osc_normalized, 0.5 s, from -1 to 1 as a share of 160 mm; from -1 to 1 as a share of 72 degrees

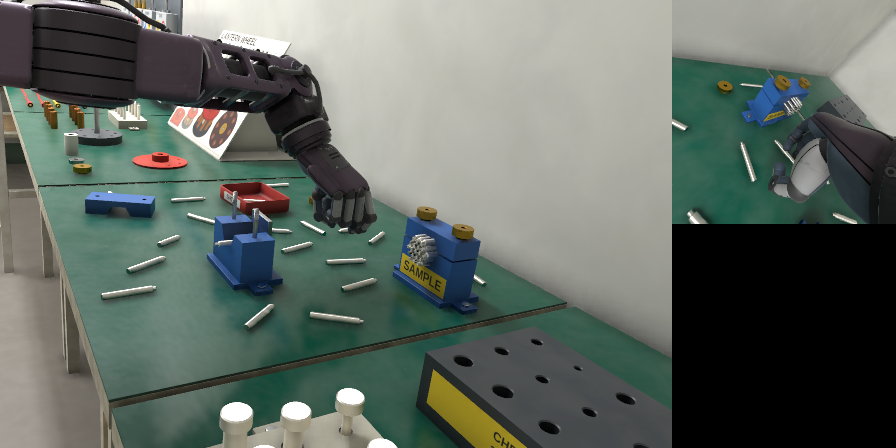R 608 -379 56, 8 3 -100, 37 -93 0, 9, tips 14 24 91, 15 55 92, 5 36 62, -8 34 55, -18 33 50. Base. Camera 159 -946 312, 58 75 -32, 81 -58 11

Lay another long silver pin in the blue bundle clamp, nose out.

[-0.015, -0.296, -0.039, -0.001, 0.005, -0.007, 0.77, 0.000, 0.000, 0.000, 0.000, 0.000, 0.000, 0.000, 0.000, 0.000, 0.000, 0.000, 0.000, 0.000, 0.000, 0.000, 0.000, 0.000, 0.000]
